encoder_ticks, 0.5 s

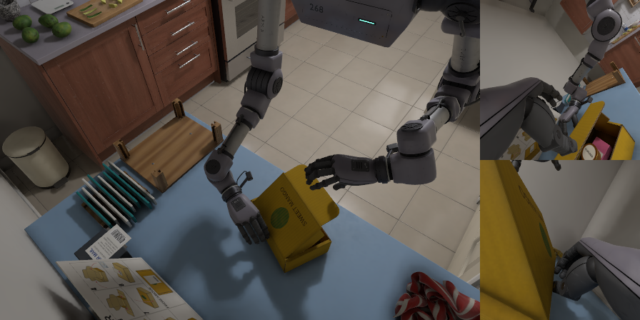R joints 6 -4 64 79 -64 -98, 419 6 64, 15 62 -77, 39 68 62, 13, tips 15 33 125, 22 61 125, 5 60 126, -12 61 121, -31 62 110. L joints -33 11 136 68 -65 -64, 271 103 251, 22 -46 -86, -37 78 -51, 76, tips 16 -2 125, 25 -96 126, 5 -91 125, -15 -91 122, -37 -87 110. Torso joints 736. Base. Camera 781 255 963, -48 -41 -78, -59 80 -6
2114,1998,2777,2950,1323,938,13,15,33,125,22,61,125,5,60,126,-12,61,121,-31,62,110,1672,2172,3598,2817,1305,1321,76,16,-2,125,25,-96,126,5,-91,125,-15,-91,122,-37,-87,110,736,0,0,2048

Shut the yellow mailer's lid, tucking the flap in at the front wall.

2113,1998,2776,2951,1322,938,13,15,33,125,22,61,125,5,61,125,-12,62,122,-31,62,110,1734,2079,3519,2780,1224,1265,60,16,-19,125,25,-94,128,5,-84,125,-14,-89,122,-37,-89,109,736,0,0,2048
